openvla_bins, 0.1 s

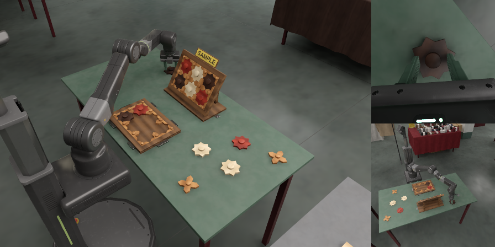R -88 -335 1906, 1 57 82, 100 2 -2, 50. Base. Camera 1061, 0 -74 -67

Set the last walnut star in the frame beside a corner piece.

128 128 128 128 128 128 23 128 128 128
